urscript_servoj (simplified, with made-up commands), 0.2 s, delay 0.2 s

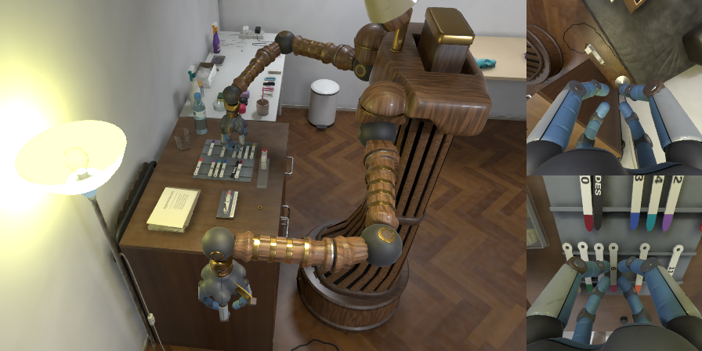R joints 38 89 -104 103 85 -76 109, 663 -131 889, 0 0 -100, 73 -68 0, 26, tips 0 -23 179, 23 0 179, 0 23 179, -23 0 178. L joints 93 84 -82 87 83 -98 -87, 502 780 1017, 0 0 -100, -17 99 0, 33, tips 0 26 179, 26 0 179, 0 -26 178, -27 0 179. Torso joints 318. Base. Camera 311 1361 2062, 10 -74 -67, -99 -14 0
right: servoj([0.6592, 1.5475, -1.8229, 1.7969, 1.4898, -1.3253, 1.9024])
right: rq_move(220)
right: set_thumb([0.000, -0.023, 0.179])
right: set_index([0.023, 0.000, 0.179])
right: set_middle([0.000, 0.023, 0.179])
right: set_ring([-0.023, 0.000, 0.178])
left: servoj([1.6256, 1.4642, -1.4322, 1.5197, 1.4558, -1.7033, -1.5186])
left: rq_move(212)
left: set_thumb([0.000, 0.026, 0.179])
left: set_index([0.026, 0.000, 0.179])
left: set_middle([0.000, -0.026, 0.178])
left: set_ring([-0.027, 0.000, 0.179])
set_torso([0.318])
set_base([0.000, 0.000, 0.0000])

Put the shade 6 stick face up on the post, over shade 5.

right: servoj([0.6573, 1.5368, -1.8451, 1.7907, 1.4730, -1.3014, 1.9059])
right: set_thumb([0.000, -0.024, 0.179])
right: set_ring([-0.023, -0.001, 0.178])
left: servoj([1.6257, 1.4620, -1.4340, 1.5198, 1.4537, -1.7014, -1.5188])
set_torso([0.320])
set_base([0.000, 0.000, 0.0003])
